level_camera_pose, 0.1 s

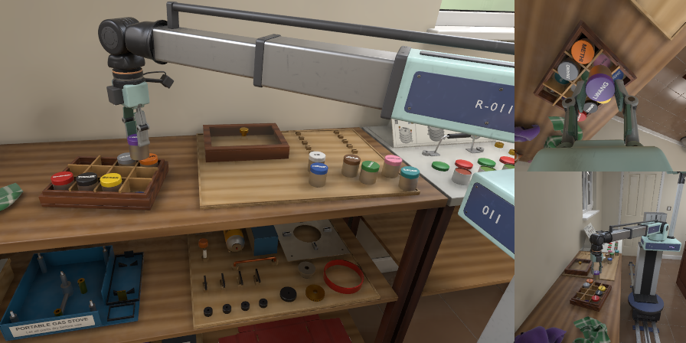R -275 342 767, 1 100 0, 71 0 -71, 44. Base. Camera 487, 2 49 87, 100 -4 0
R431585442501600500571500429044 B500500500

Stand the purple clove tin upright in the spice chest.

R412586441500600500571500430035
